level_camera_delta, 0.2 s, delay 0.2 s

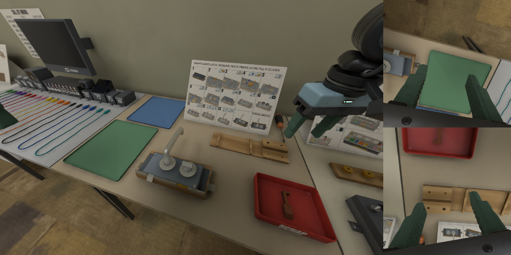R 280 217 236, 1 100 8, -100 1 0, 60. L -315 115 163, 1 100 1, -96 0 28, 54. Base. Camera 420, 0 65 76, 100 0 0

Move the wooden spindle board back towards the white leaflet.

R506475479491494501500 L500500500
